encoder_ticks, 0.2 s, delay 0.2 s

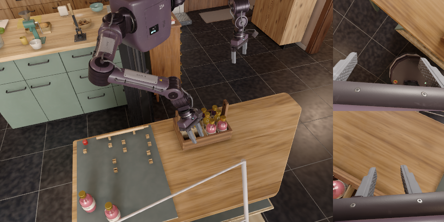R joints 82 56 -102 97 -48 -27 -53, 587 -269 198, 50 -2 -87, -5 -100 0, 42. L joints 116 65 -123 112 -70 0 -47, 474 313 283, 17 -1 -99, -3 -100 0, 110. Torso joints 891. Base. Camera 947 -859 1070, -48 52 -71, 77 64 -5
2979,2682,882,3157,1506,1745,1444,42,3367,2787,646,3319,1252,2044,1511,110,891,0,0,2048

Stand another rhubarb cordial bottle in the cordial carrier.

2965,2766,897,3091,1522,1776,1424,42,3367,2787,645,3318,1253,2044,1511,110,891,0,0,2048
